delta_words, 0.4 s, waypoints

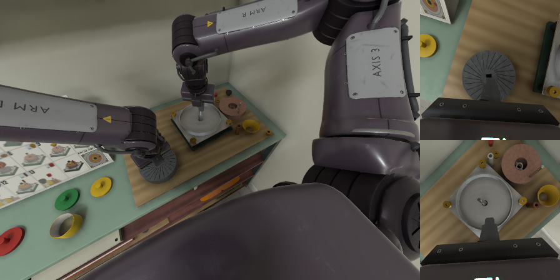R -36 393 439, 4 96 28, 99 0 -15, 0. L -208 481 252, -23 94 25, 74 0 67, 0. Base. Head -25 54. Camera 1437, 0 82 58, 100 0 0

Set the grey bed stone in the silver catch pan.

R left 47 down 29 near 76 tipaway 6 ccw 14 tipright 1 open 1 L left 68 down 6 near 20 tipaway 6 cw 15 tipleft 4 B500500500
